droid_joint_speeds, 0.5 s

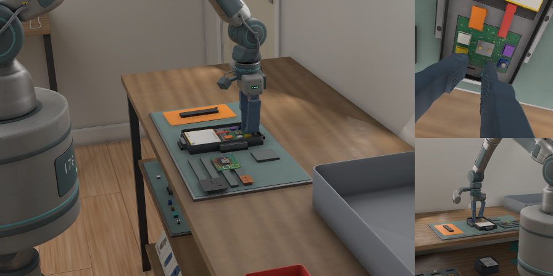R joints -30 56 89 0 35 13, 557 300 41, 0 0 -100, -29 96 0, 23. Torso joints 232. Base. Camera 574 -1356 706, -7 92 -39, 100 6 -4

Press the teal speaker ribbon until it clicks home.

[0.00, -0.06, 0.08, 0.00, -0.01, 0.00, 0.74, 0.001, 0.000, 0.000, 0.000]
